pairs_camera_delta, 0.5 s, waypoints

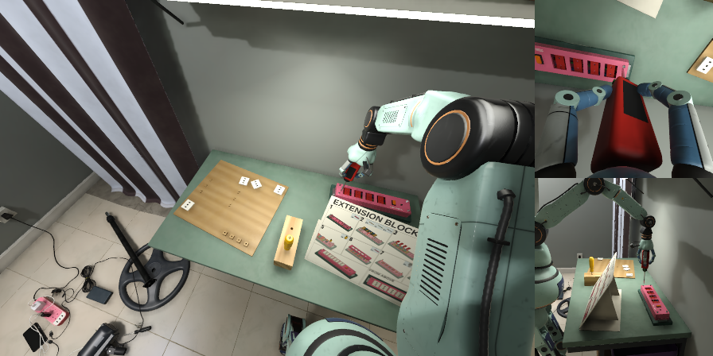R 334 -24 758, 1 57 82, -79 -49 35, 41, tips 0 -26 145, 26 15 146, -25 15 145. Base. Camera 803, 0 -61 -79

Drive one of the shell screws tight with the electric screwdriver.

position x=-2 y=+4 z=+3 grip=-14 thumb thumb_x=+0 thumb_y=+23 thumb_z=-11 index index_x=-36 index_y=-17 index_z=-22 middle middle_x=+36 middle_y=-17 middle_z=-23
